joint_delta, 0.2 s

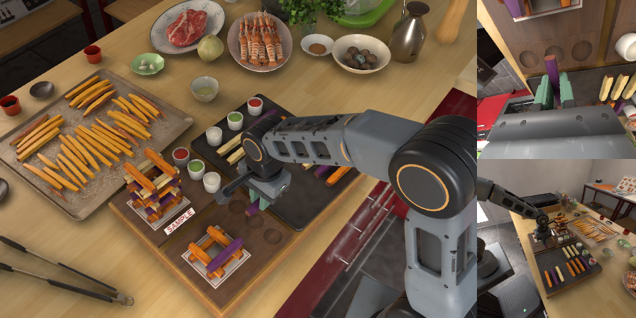R joints 17 11 118 0 50 -93, 425 -113 126, 1 0 -100, 97 -24 1, 14. Torso joints 535. Camera 196 384 930, 31 -54 -78, -87 -49 -1

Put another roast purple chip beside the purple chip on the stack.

R430512470508520570498
